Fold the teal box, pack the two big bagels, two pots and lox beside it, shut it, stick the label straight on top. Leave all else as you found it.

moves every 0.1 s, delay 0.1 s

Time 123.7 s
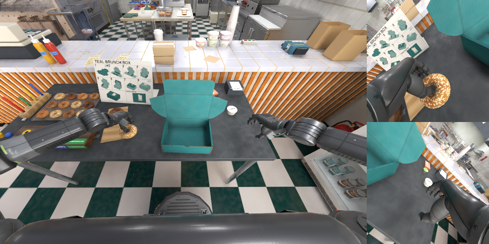C551 R588622339497598517480482596060t515510624i521584626m504584625r488585622l473587609e638553247 L434631349505600506480507402029t515476624i521432625m504432625r488437622l472435609e373570268 E499551

L571494501499516502500e528515542
L573496503499515502500e534515545
L572496503499514502500t500487497i500508498m500506498r500502500l500502500
L572495502499514501500
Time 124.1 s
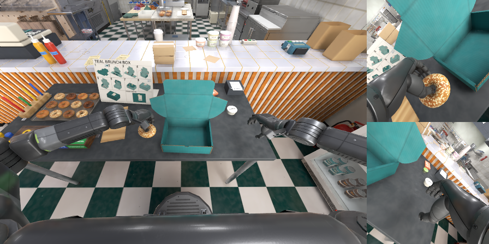C551 R588622339497598517480482596060t515510624i521584626m504584625r488585622l473587609e638553247 L462628349503600504459505409028t515476624i521432625m504433625r488437622l472435609e385575286 E499551

L571496501498514501500
L572495501499515501500e551504540
L554496501499511501500
L527497501
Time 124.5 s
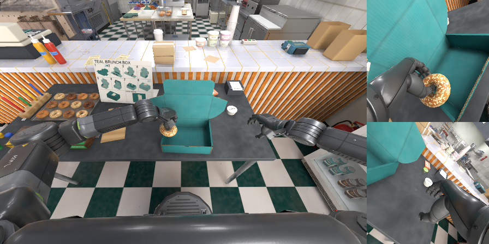C551 R588623339497598517480482596060t515510624i521584626m504584625r488585622l473587609e638553247 L491627350501600502442502419027t515476624i521434625m504434625r488438622l473436609e404578301 E499551

L504499500500501500500
hold
hold
L499498499
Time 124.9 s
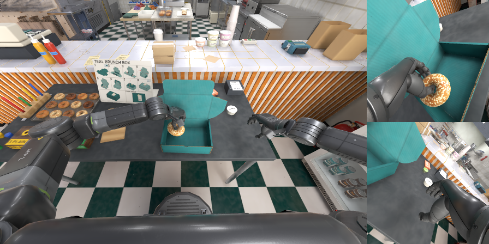C551 R588622339497598517480482596060t515510624i521584626m504584625r488585622l473587609e638553247 L494627350501600501440502420027t515476624i521434625m504434625r488439622l473436609e405578301 E499551

hold
L500498499
hold
hold
